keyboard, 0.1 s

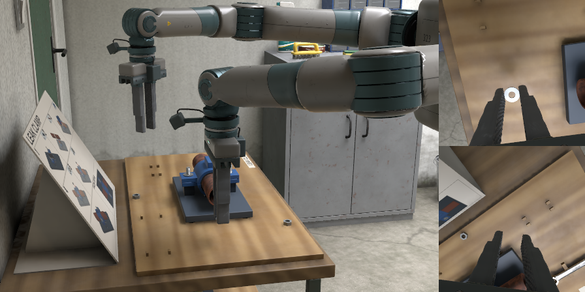R -191 384 1467, 1 100 0, 55 -1 84, 30. L 0 471 1098, -1 100 0, -18 0 98, 23. Base. Camera 1342, 0 29 96, 100 1 0

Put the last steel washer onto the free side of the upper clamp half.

L> d1 r16 w15 x22
